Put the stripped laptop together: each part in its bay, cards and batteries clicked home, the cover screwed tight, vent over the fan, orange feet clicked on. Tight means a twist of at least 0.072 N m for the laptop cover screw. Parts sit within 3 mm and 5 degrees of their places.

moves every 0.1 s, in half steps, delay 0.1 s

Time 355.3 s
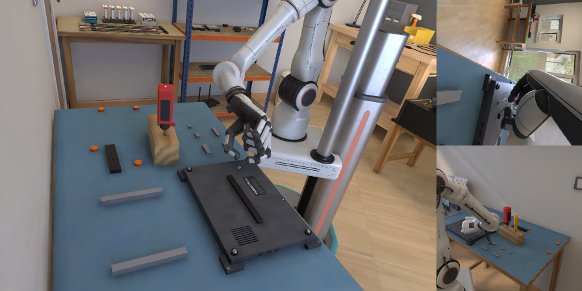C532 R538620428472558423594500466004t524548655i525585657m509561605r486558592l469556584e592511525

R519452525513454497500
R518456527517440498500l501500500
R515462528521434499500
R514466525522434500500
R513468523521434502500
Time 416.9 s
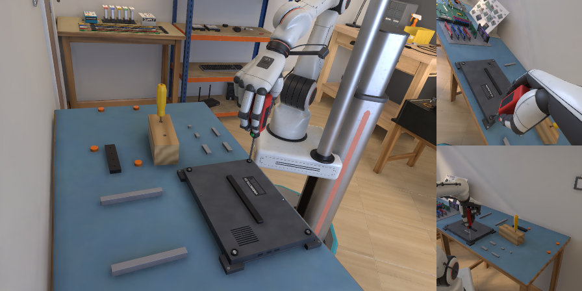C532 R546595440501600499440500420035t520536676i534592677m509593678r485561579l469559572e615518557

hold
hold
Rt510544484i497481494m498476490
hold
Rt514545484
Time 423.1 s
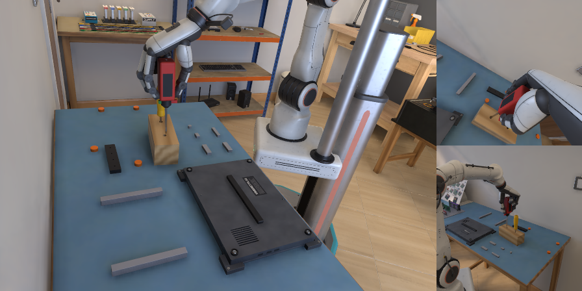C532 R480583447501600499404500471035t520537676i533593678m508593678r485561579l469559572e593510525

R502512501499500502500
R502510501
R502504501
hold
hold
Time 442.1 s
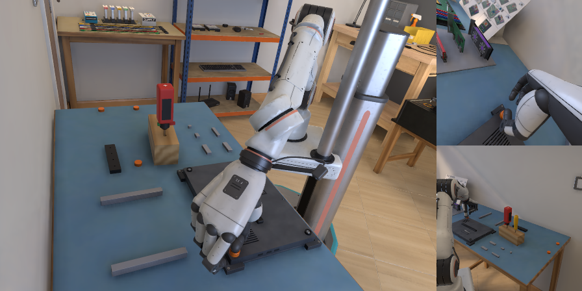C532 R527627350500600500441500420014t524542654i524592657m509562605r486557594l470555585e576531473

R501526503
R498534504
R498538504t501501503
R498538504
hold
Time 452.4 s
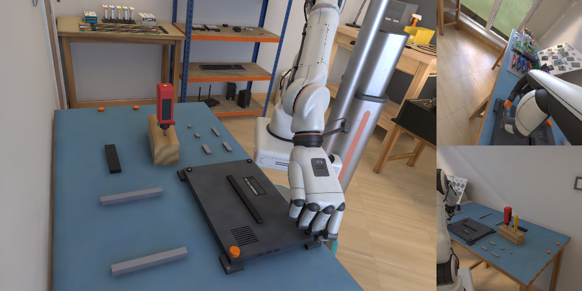C532 R575625374500600500520500402006t525547654i526585656m509563592r486560581l469559574e587516496

hold
hold
hold
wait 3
R497506501
R496512500
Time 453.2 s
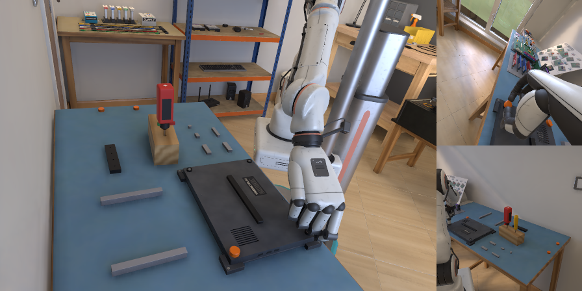C532 R575625374500600500520500402006t525547654i526585656m509563592r486560581l469559574e587516496

R496512503
R497508501
R499506502
R499506502
hold
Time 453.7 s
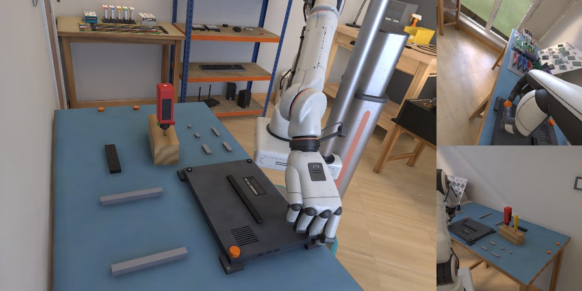C532 R574628373500600500520500402006t525547654i526585656m509563592r486560581l469559574e587517494

R499502502
hold
hold
hold
Rt500501500i500498499
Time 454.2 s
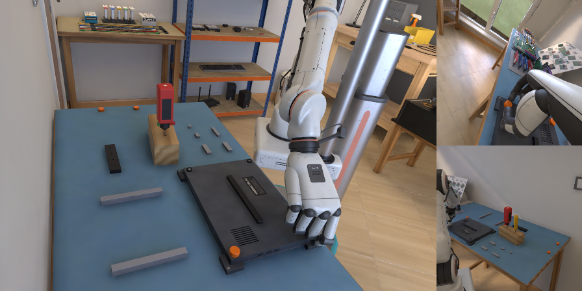C532 R574629373500600500520500402006t525547654i526585656m509563592r486560581l469559574e587517494

Rt500499500i500499500
Ri500501500
Rt500498500i500502500
Rt500498500i500503500
Rt500497500i500503500
Ri499503500m500500501r500500501l500500501
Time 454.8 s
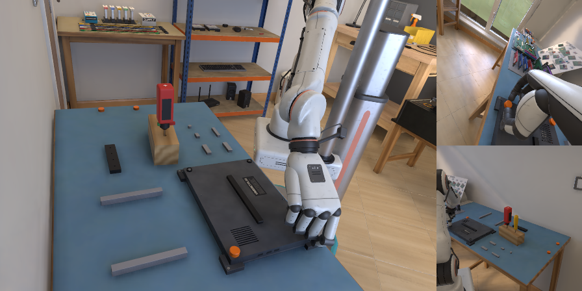C532 R574629374500600500520500402010t525545654i525588656m509563592r486560581l469559574e587517494

Rm500499507r500500504l501497504
Rm500500508r500499505l501496505
Ri500501500m500500509r500499506l501497505
Rm499499507r499500505l501498504
Rr500500503l501500502
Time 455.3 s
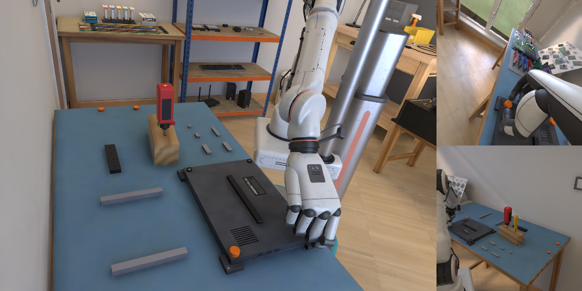C532 R574629374500600500520500402013t525543654i525591656m509563601r486559588l470555579e587517494

R501494503m500500503r500500503l501500503
R501486503m500500502r500500503
R501482498l500500502
R501484494r500499502l500501502
R503488486
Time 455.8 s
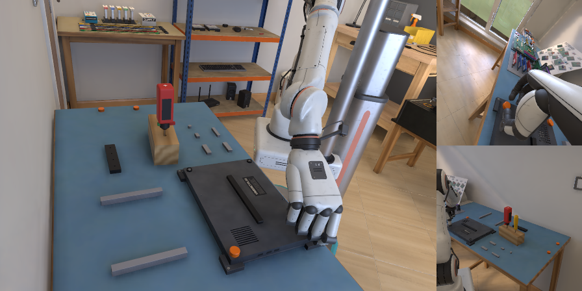C532 R574626373500600500520500402013t525543654i525591657m509562605r486559592l470554583e587517495

R506492476
R508498475r500499501
R506502480
R502506492
R499510497
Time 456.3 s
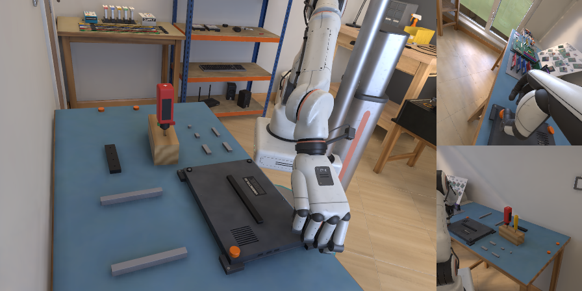C532 R575626367500600500520500402012t525543654i525591657m509561605r486557594l470555585e587519491

R499512502
Rt500499501
hold
hold
R501512503t500498503
R501518503
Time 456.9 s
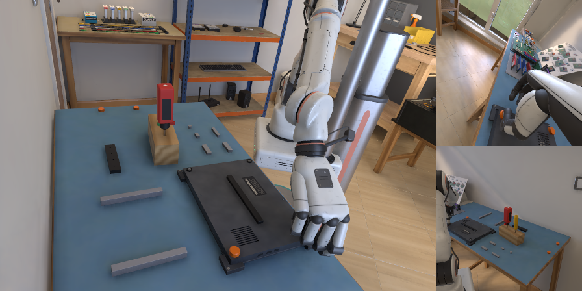C532 R575627367500600500520500402011t525544653i525591657m509561605r486557594l470555585e586519490

R500528504t500497503
R500534504t499497503
R500538504t499496504
R501538503t499496506
hold
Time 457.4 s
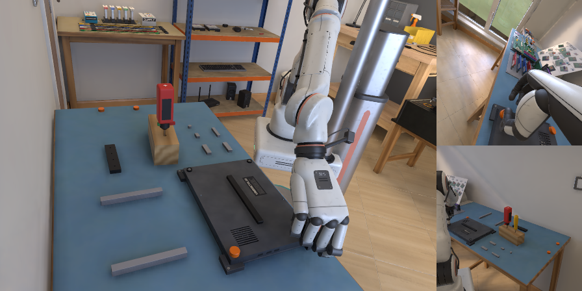C532 R575628367500600500520500402012t525544651i525591657m509561605r486557594l470555585e586519489

hold
R502524505t498496508
R502510505t498495508
R501496503t498494509
R501488503t498493507
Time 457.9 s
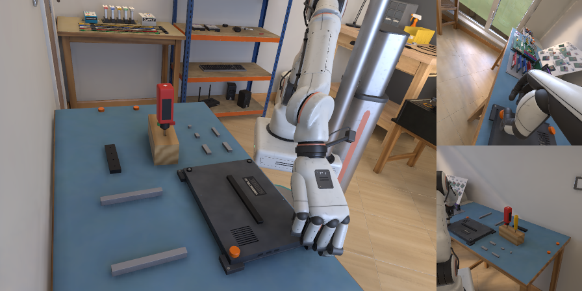C532 R575627367500600501520501402011t525544654i525591657m509561605r486557594l470555585e586519489

R500490504
R499494506498500499500
Rt500497500
Rt500499499
R498496504t501500498
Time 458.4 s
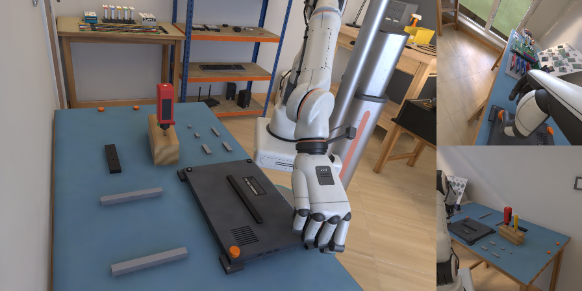C532 R575625367500600500520500402017t523538659i525591657m509561605r486557594l470555585e587519490

R489478512t501502497
R476456526500502500500t501503496
R457442541
R443440554500504500500
R435440561500504500500
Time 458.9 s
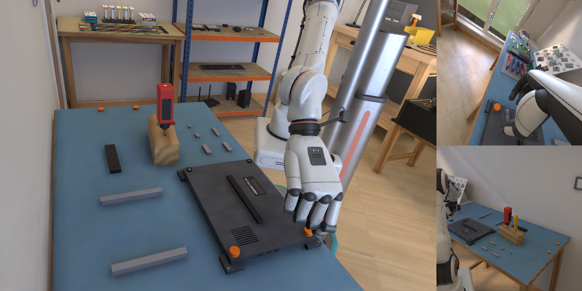C532 R569616374500600500519500402014t524541655i525591657m509561605r486557594l470555585e587516497

R432442566500504500500
R431444568502504501500
R430446570503504499500
R430446570504504500500
R430448570504506500500
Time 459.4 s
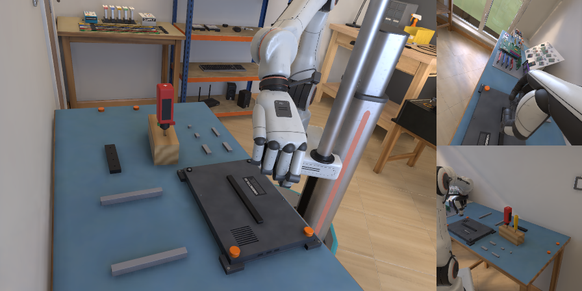C532 R551601391501600498515498401014t524541655i525591657m509561605r486557594l470555585e588512511

R430448570502506501500
R429452572502506501500
R431452573
R431452573504506500500
R430454574504506500500
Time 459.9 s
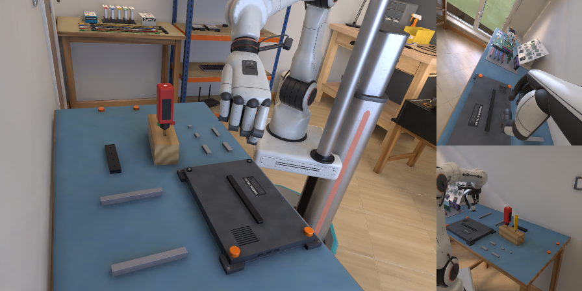C532 R533588410500600498510498400014t524541655i525591657m509561605r486557594l470555585e591511521

R429454573502506501500
R428456575502506501500
R427462577504506500500
R427466577504506500500
R427472577502506501500
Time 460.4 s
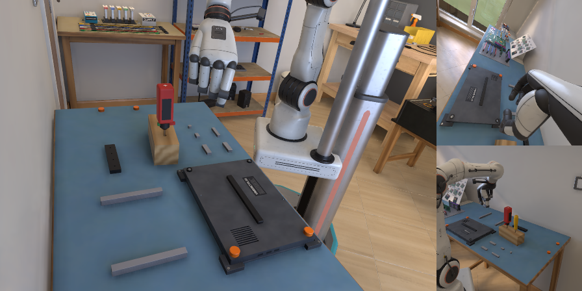C532 R514577430501600499504499400014t524541655i525591657m509561605r486557594l470555585e592511524

R425478576502508501500
R420482576504508500500
R420490576504506500500
R418498577502506501500
R419506575502506501500
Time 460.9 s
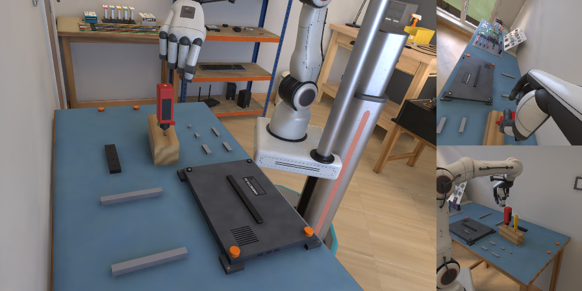C532 R494572450500600499497499400014t524541655i525591657m509561605r486557594l470555585e586511523

R417514574502506501500
R418524568502506501500
R418530568502508501500
R420536564502508501500
R421538563502506501500
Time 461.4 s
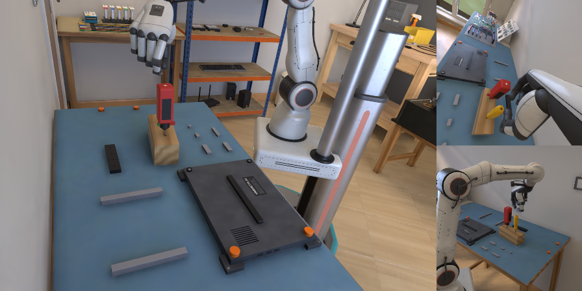C532 R471578469501600499491499400014t524541655i525591657m509561605r486557594l470555585e572514522

R420544560502506501500
R420548560501506503500
R423552557501506503500
R425552554501506503500
R424556551501506503500
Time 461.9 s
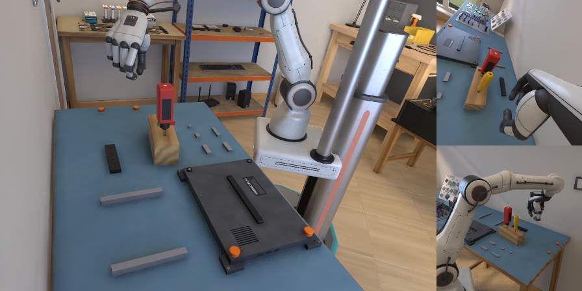C532 R450591485501600499486499401014t524541655i525591657m509561605r486557594l470555585e554521524

R424558551501506503500
R426560552501506503500
R428562548501506503500
R428566548
R430566545501504503500
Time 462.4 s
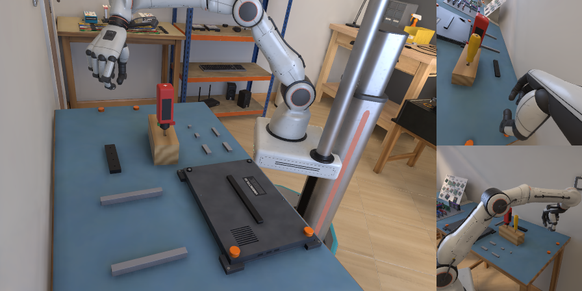C532 R430607498501600499481500402014t524541655i525591657m509561605r486557594l470555585e535534528

R437564540501504503500
R444560534501504503500
R458552525
R471542517
R487522507
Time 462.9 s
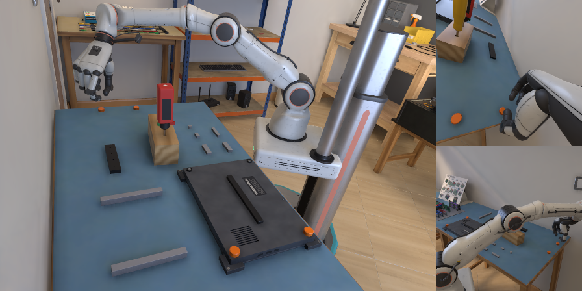C532 R415624508502600500478500402014t524541655i525591657m509561605r486557594l470555585e520553533

R496506503
hold
hold
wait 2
R503498499
hold
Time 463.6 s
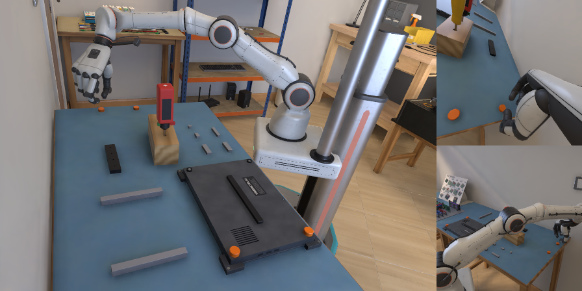C532 R414626508500600500478500402014t524541655i525591657m509561605r486557594l470555585e518556533

R503496499
hold
hold
hold
R502520501
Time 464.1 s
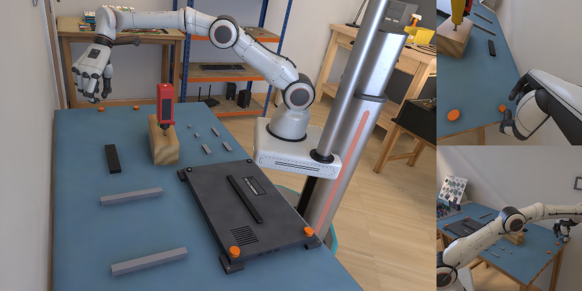C532 R414625508500600500478500402014t524541655i525591657m509561605r486557594l470555585e519556533

R500540500
R501544498
R503532499
R502524501
R501518503
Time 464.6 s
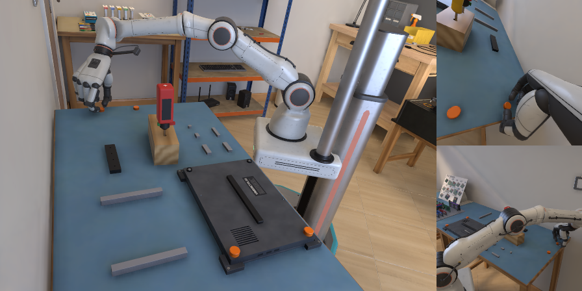C532 R414634508501600500478500402014t524541655i525591657m509561605r486557594l470555585e518557533

hold
R504502502
hold
hold
Rt500504500i500496501
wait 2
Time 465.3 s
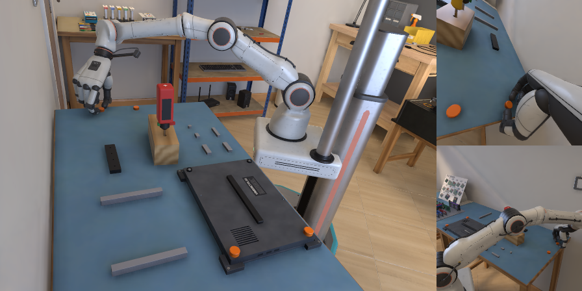C532 R413636508500600500478500402013t524542655i525591656m509561605r486557594l470555585e518557533

R503504504502500501500t500503500i500495500
Ri501495500
Rt500503500
Rt500498500i500499500
Rt500500499i500498499m500500499r500500499l500500499
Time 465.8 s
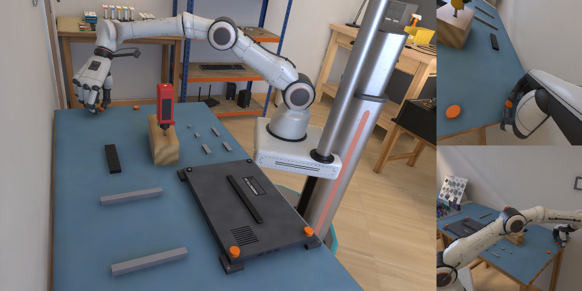C532 R413636507500600500478500402006t524546655i525587656m509561605r486557594l470555585e518557533

Rt500502498i500497498m500500495r500500496l501500496
Ri500497499
Ri500497500m500500495r500500496l501501496
Rm500500495r500500496l501501496
Rt501502500r500500496
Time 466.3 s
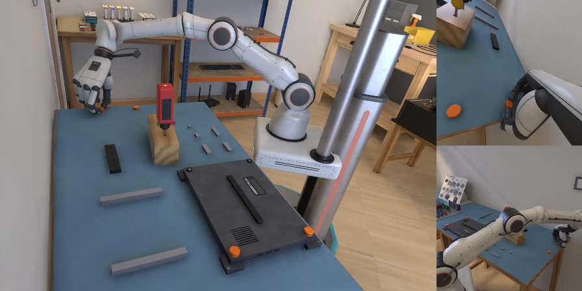C532 R413636508500600500478500402006t524546654i525586655m509562600r486557590l470556581e518557533

Rm500500496r500501496l500501497
Rt501503499m500500496r500501496l500501497
R501500503t500503499i500497499m500501496
R501496503r499501497l500501498
R504488502m500501498r499502498
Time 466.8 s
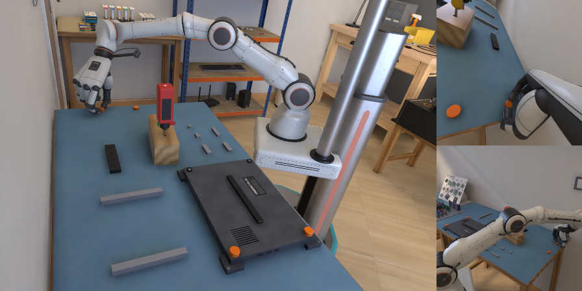C532 R413636508500600500478500402006t525547654i525586656m509562593r486558584l470557575e518557533

R504478502m500501499l500501499
R508464497
R520452492
R535438484
R551424475
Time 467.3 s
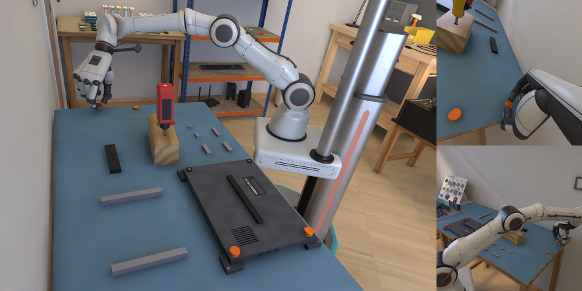C532 R415629507500600500478500402006t524547654i525586656m509563591r486560582l469558574e520553532

R562420467
R569420461
R571424458
R572428456
R574430452
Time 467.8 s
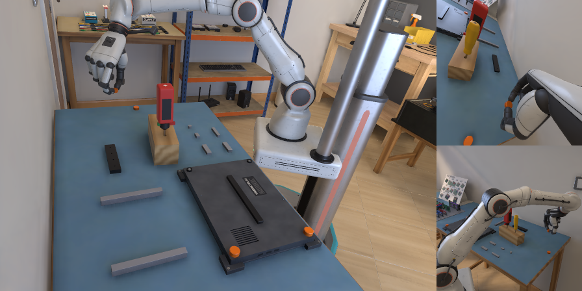C532 R431609498499600501478500402006t524547654i525586656m509563591r486560582l469558574e537533528

R574432448
R575434446
R577438443499502497500
R575442442499504497500
R574444439
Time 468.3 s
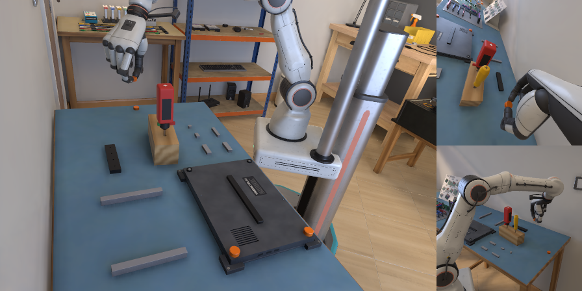C532 R451592483499600501477500403006t524547654i525586656m509563591r486560582l469558574e557520524

R575446437498504499500
R576448436498504499500
R579452435498504499500
R578458432499506497500
R579462430499506497500
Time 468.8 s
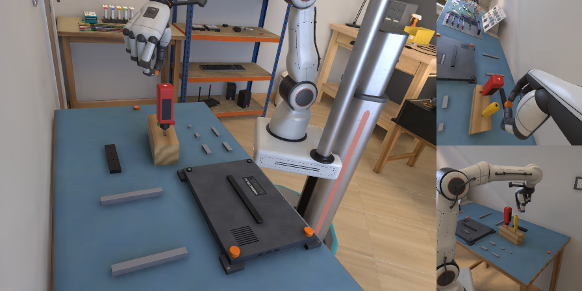C532 R470578466499600500473500404006t524547654i525586656m509563591r486560582l469558574e575513522

R578466427498506499500
R579476426
R577488425500504500500
R572506425498506499500
R565528426498506499500
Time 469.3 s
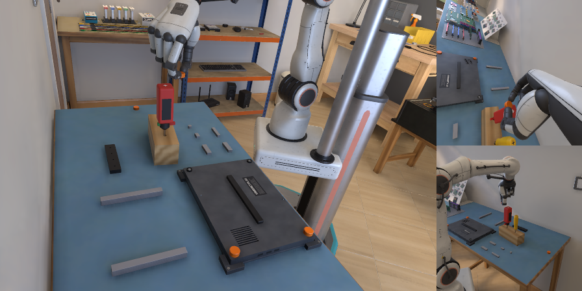C532 R491571445500600501468501405006t524547654i525585656m509563591r486560582l469558574e589511524

R554552434498506499500
R541576442497506501500
R526592455497506501500
R513602466
R501606476497504501500
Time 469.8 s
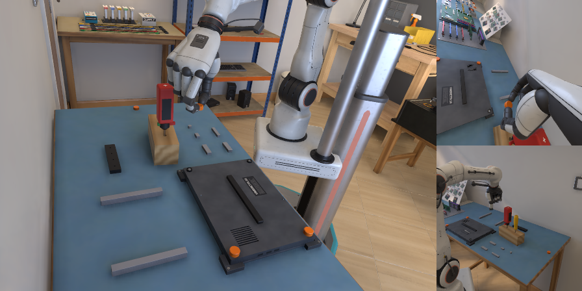C532 R504587427500600501463501407006t524547654i525585656m509563591r486560582l469558574e592511524

R495610484497506501500
R492606489497506501500
R489598495497504501500
R487586498
R490566502499502502500
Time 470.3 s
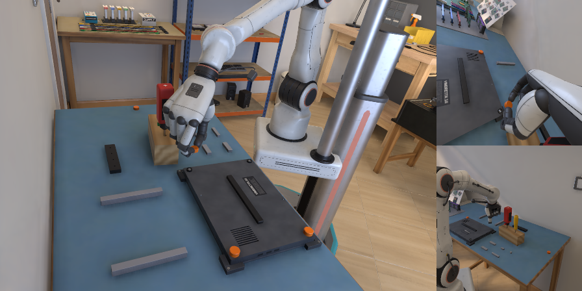C532 R503615422500600501459501409006t524547654i525585656m509563591r486560582l469558574e584512517

R494542504
R495518504
R498504504
hold
hold
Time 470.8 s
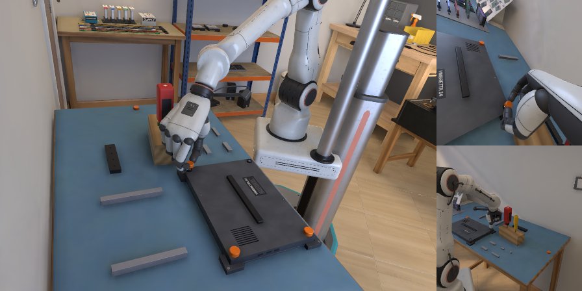C532 R501625422500600501458500409006t524547654i525585656m509563591r486560582l469558574e580513514

R499504502
R500512500
R502514501
R502508501
R501506503
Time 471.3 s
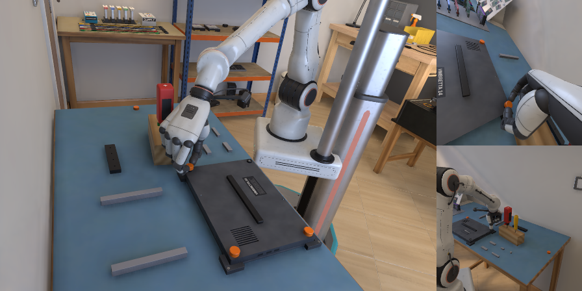C532 R501627422500600501458500409006t524547654i525585656m509563591r486560582l469558574e580513513

R501506503
R501504503
R501504503
Ri501496499r500501499
hold
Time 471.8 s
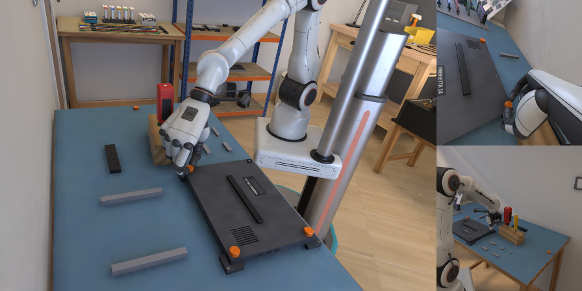C532 R501629422500600500458500409006t524547654i525585656m509563591r486560582l469558574e579513512

hold
R502500501i500497499
Ri500498499
Rt500501500i500499500
Rt500499500i500501500
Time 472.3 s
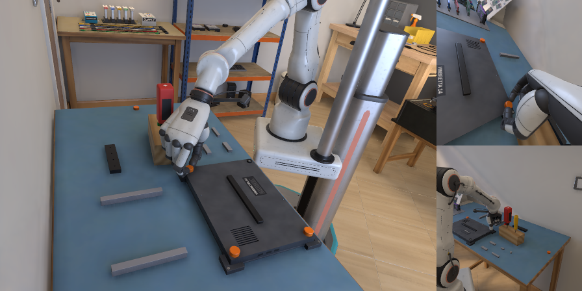C532 R501629422500600500458500409006t524546654i525585656m509563591r486560581l469558574e579513512

Ri500501500
Rt500498500i500502500
Rt500497500i500503500
Rt500497500i500503500
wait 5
R499496502
R499490502
R502484501i500501500m500499505r500499502l501498503
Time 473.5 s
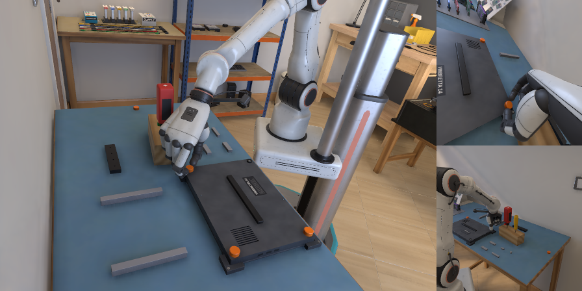C532 R501629422500600501458500409013t524542654i525589656m509563591r486560581l469558574e579513512

R499482497m500499508l500497504
R496482491m500499510r501497509l501496505
R491486482m500500508l500499507
R490492475i499501501m500500506r500500505l501500505
R491502478r499500503l500501504
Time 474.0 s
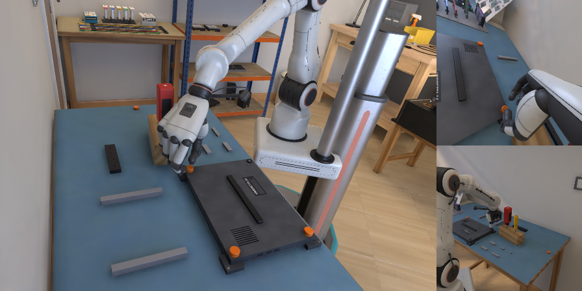C532 R500625419500600501458500409013t524542654i525590656m509562603r487557590l469555581e579513512

R495506488r499500503l501500502
R497508496
R500510500m500500501r500500502
Rl500500501
Rt501501501
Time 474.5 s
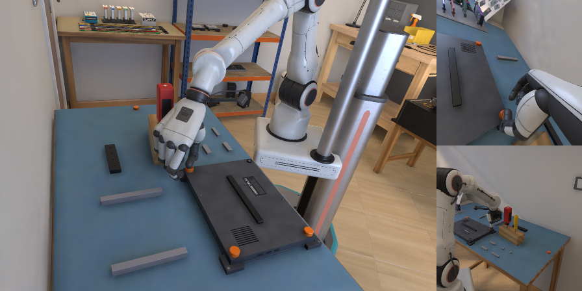C532 R499627416500600501458500409013t524542654i524591657m509562605r486557593l470555584e576514509

R502506501
Rt501501502
hold
R502512501
R504520502
R504528502t501501502
